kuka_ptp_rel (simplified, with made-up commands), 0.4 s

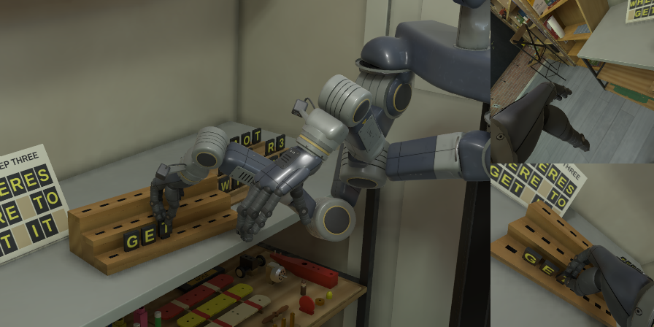R joints -20 38 34 88 -54 -89 42, 536 -354 76, 3 -7 -100, 34 -94 8, 3, tips 16 38 124, 24 56 125, 6 56 125, -10 43 56, -22 42 51. L joints -56 76 53 104 -60 -98 -32, 505 115 261, 0 0 -100, -100 0 0, 96, tips 15 12 123, 21 -106 124, 4 -106 125, -13 -107 122, -28 -104 102. Torso joints 561. Base. Camera 1078 1220 843, -40 -85 -36, -91 42 2

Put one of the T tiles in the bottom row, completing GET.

R: PTP_REL {A1 -0.21, A2 -0.82, A3 0.17, A4 -0.23, A5 0.34, A6 0.60, A7 0.78}
R: GRIP(0.1)
